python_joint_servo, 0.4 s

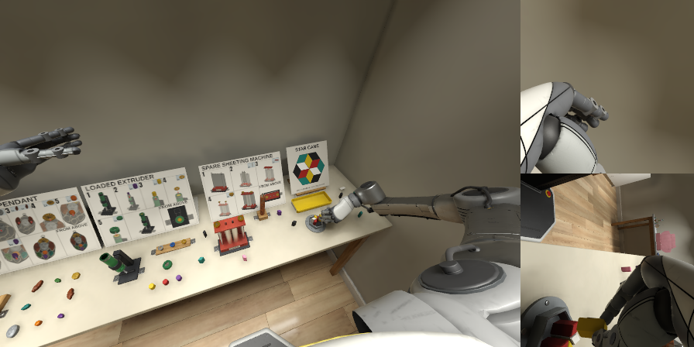R joints 26 74 -75 69 -17 59 -7, 497 -453 95, 55 35 -76, -53 85 0, 0, tips 17 40 134, 17 65 135, 7 48 68, -11 46 60. L joints 10 66 -3 134 37 -32 133, 598 287 587, 44 -90 -1, -89 -44 12, 104, tips 9 10 133, 25 -112 135, 7 -113 135, -11 -113 131. Torso joints 914. Base. Camera 134 -26 799, 71 -23 -67, -30 -95 0
right.servo_j([0.457, 1.290, -1.304, 1.208, -0.305, 1.027, -0.119])
right.gripper.move(0.000)
right.move_thumb(0.017, 0.040, 0.134)
right.move_index(0.017, 0.065, 0.135)
right.move_middle(0.007, 0.048, 0.068)
right.move_ring(-0.011, 0.046, 0.060)
left.servo_j([0.168, 1.159, -0.050, 2.344, 0.649, -0.561, 2.316])
left.gripper.move(0.104)
left.move_thumb(0.009, 0.010, 0.133)
left.move_index(0.025, -0.112, 0.135)
left.move_middle(0.007, -0.113, 0.135)
left.move_ring(-0.011, -0.113, 0.131)
torso.move(0.914)
base.move(0.000, 0.000, 0.000)

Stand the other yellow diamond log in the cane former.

right.servo_j([0.439, 1.257, -1.298, 1.169, -0.281, 1.029, -0.130])
right.move_thumb(0.018, 0.049, 0.131)
right.move_index(0.019, 0.055, 0.132)
